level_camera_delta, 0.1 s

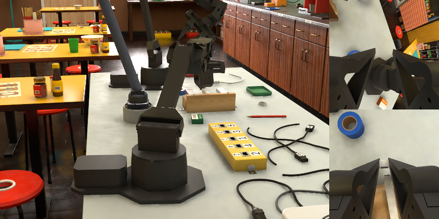R 135 411 1635, 0 85 52, 100 -2 2, 15. L 70 261 1749, -75 57 -33, -66 -68 33, 32. Camera 1270, 0 29 96, 100 1 0

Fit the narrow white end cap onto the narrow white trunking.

R499510498499500501490 L500500500
